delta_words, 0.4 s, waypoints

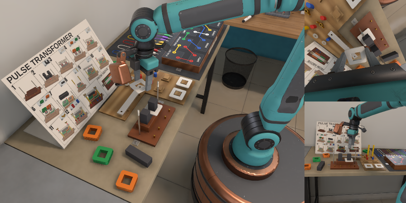R -38 592 694, -5 100 -3, 61 1 -79, 57. Camera 726, 0 70 71, 100 0 0

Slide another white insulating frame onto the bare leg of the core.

R right 14 down 22 near 79 tipnear 1 ccw 25 close 10
